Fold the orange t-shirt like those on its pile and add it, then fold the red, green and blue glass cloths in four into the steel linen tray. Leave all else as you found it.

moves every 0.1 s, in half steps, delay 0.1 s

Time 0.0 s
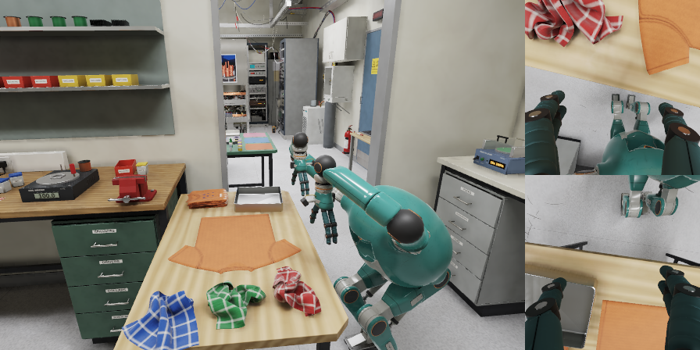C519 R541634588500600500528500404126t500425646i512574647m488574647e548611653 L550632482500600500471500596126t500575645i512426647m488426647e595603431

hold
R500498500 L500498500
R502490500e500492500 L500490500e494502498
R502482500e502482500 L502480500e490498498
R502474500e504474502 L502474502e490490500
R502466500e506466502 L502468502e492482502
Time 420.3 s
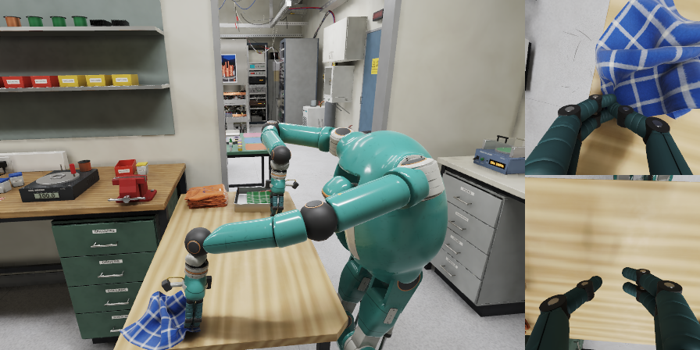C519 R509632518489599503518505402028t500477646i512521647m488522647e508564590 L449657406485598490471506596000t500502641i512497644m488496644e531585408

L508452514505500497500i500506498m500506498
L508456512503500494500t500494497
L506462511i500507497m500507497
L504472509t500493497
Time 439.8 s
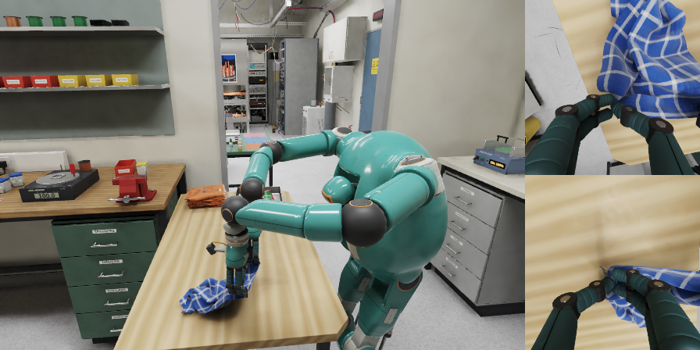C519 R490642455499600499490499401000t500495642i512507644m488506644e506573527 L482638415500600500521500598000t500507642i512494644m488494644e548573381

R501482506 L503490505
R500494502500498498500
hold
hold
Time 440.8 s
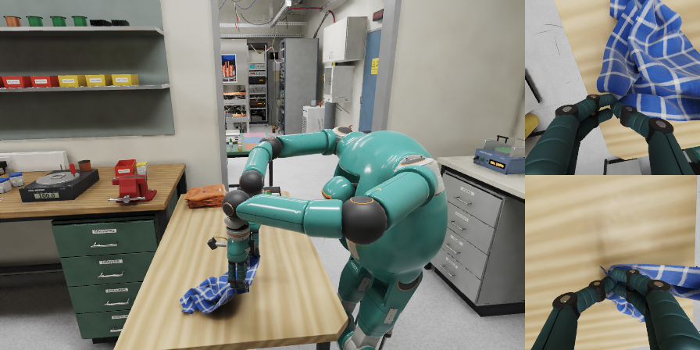C519 R490637456500600500491500400000t500495642i512507644m488506644e505570529 L483636417500600500520500598000t500507642i512494644m488494644e548572382

R493454527500496502500 L504454521500492500500
R493460527500496500500 L504458521500492498500
R493460527500496500500 L504460521500492498500
R495458527 L504460521500492500500
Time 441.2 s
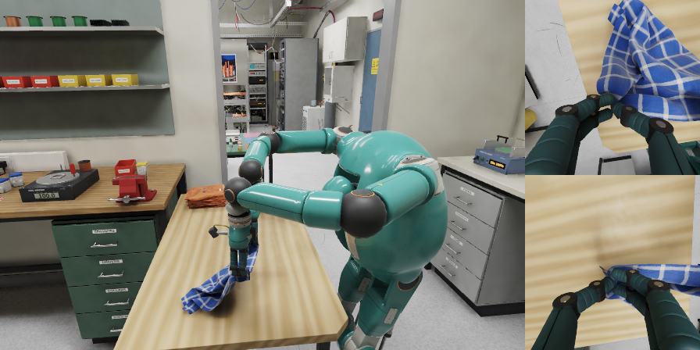C519 R489629461500600499493499400000t500495642i512506644m488506644e503565534 L484628421500600500514500599000t500507642i512494644m488494644e547568382

R495458526502496498500 L506458524500492500500
R495456527502496498500 L506458524500492500500e494472509
R495458527500496500500 L504458523500492500500
R495458527500496500500 L504458523500492500500
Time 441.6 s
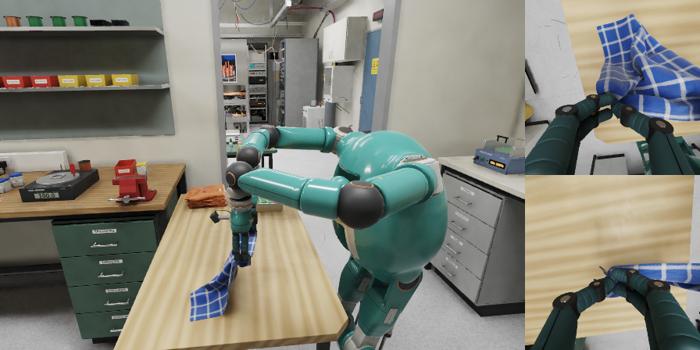C519 R488620467500600500496500400000t500495642i512506644m488506644e503560540 L485619425500600500509500600000t500507642i512494644m488494644e546563384

R495458527500496500500e501472527 L506458524500492498500
R497456528500496500500 L508458524500492498500
R497458528500496500500 L505458525500492500500
R497458528500494500500 L505460525498492500500
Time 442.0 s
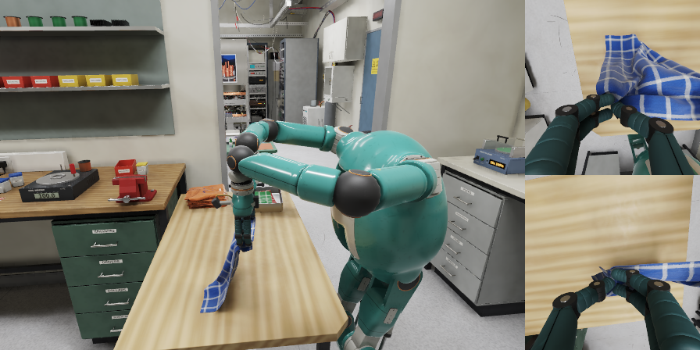C519 R487611473500600500498500400000t500495642i512506644m488506644e502555546 L486610430500600501503499600000t500507642i512494644m488494644e545558386

R496458530500494498500 L505458525500492500500
R496458530502492498500 L507458526500492500500
R497458528502492500500 L507458528500494500500
R497458528500494500500 L507458528500494500500
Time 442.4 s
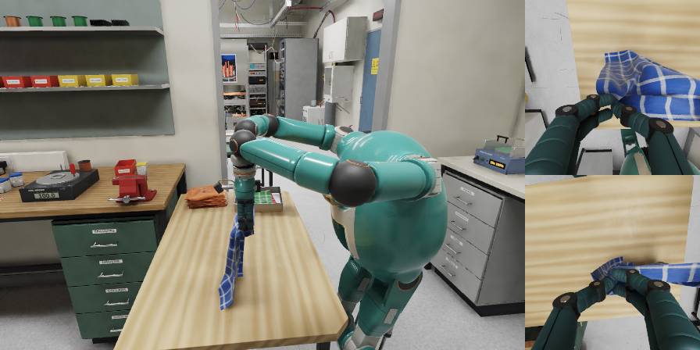C519 R486602479500600500503500400000t500495642i512506644m488506644e503551551 L487601436500600500497500600000t500506642i512495644m488494644e543554389

R496458530500494500500 L507456528500492500500
R496458530500492500500 L509458528500492498500
R498458530500492500500 L509458528500494500500
R498458530500494500500e508474524 L507458528500494500500
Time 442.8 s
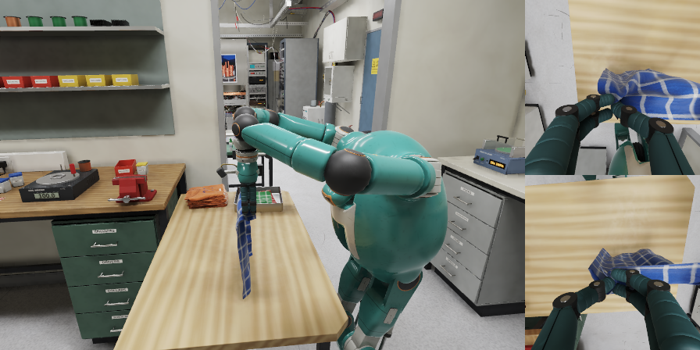C519 R485593485500600500508500400000t500495642i512506644m488506644e504547556 L489592442500600500491500600000t500506642i512495644m488494644e542549393

R498458530500494500500 L508458530500492500500
R498458530500492500500 L508458530500492500500t500477486e497464524
R498456530500492500500 L508456530500494500500e503452525
R498458530502494500500e514472521 L508456530500494500500e501458527
